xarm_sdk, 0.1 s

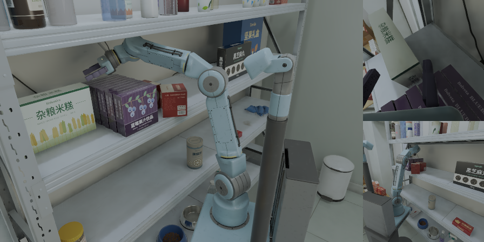R 601 75 622, 70 62 -37, 66 -75 0, 72. Base. Camera -17 860 869, 28 -86 -43, -95 -31 -2
arm.set_servo_cartesian([601.5, 75.2, 622.3, 179.4, -68.2, 42.1])
arm.set_gripper_position(850)
base.move(0.0, 0.0, 0.0)

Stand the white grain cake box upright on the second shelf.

arm.set_servo_cartesian([602.1, 77.4, 617.6, 172.9, -66.5, 49.7])
base.move(-0.1, 0.1, 0.0)
